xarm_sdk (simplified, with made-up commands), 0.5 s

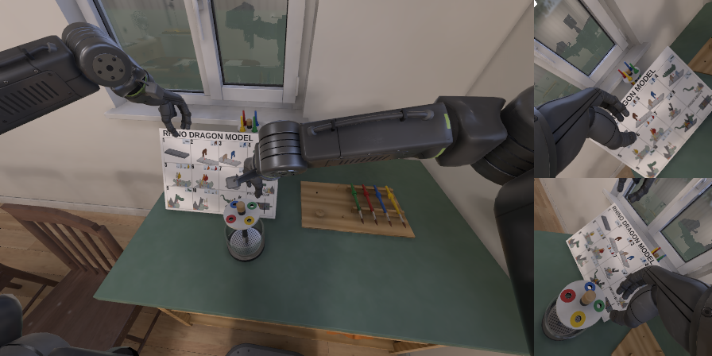R 442 85 1058, 1 2 -100, 87 50 2, 26, tips 13 20 104, 20 59 106, 6 59 105, -8 34 54, -18 33 48. L 534 291 1151, 0 0 -100, -98 17 0, 26, tips 13 -20 104, 20 -59 105, 5 -58 105, -8 -34 56, -18 -33 50. Base. Camera 135 14 1395, 71 10 -69, 14 -99 0
right.set_servo_cartesian([442.1, 85.3, 1057.6, 179.0, -1.0, 119.7])
right.set_gripper_position(278)
right.move_thumb(12.5, 20.0, 104.3)
right.move_index(20.3, 59.1, 105.6)
right.move_middle(5.6, 58.8, 105.0)
right.move_ring(-7.9, 34.3, 53.9)
right.move_little(-18.1, 32.6, 48.0)
left.set_servo_cartesian([533.9, 291.0, 1150.7, 179.9, 0.0, -100.0])
left.set_gripper_position(273)
left.move_thumb(12.8, -20.2, 104.5)
left.move_index(19.6, -58.9, 105.5)
left.move_middle(5.4, -58.4, 105.3)
left.move_ring(-8.3, -34.1, 55.6)
left.move_little(-18.1, -32.6, 50.3)
base.move(0.0, 0.0, 0.0)

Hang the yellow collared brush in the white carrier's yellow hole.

right.set_servo_cartesian([491.7, -16.8, 1050.8, 177.4, -5.1, 96.7])
right.move_thumb(12.5, 20.1, 104.3)
right.move_index(20.3, 59.5, 105.3)
right.move_middle(5.7, 58.6, 105.0)
right.move_ring(-7.9, 34.2, 55.7)
right.move_little(-18.1, 32.6, 49.8)
left.set_servo_cartesian([534.9, 287.4, 1153.0, 179.8, -0.5, -100.3])
left.set_gripper_position(215)
left.move_thumb(12.7, -23.7, 104.0)
left.move_index(19.6, -56.4, 105.0)
left.move_middle(5.4, -55.9, 104.8)
left.move_ring(-8.3, -34.4, 55.7)
left.move_little(-17.7, -32.6, 49.5)
base.move(0.1, 0.0, 0.0)
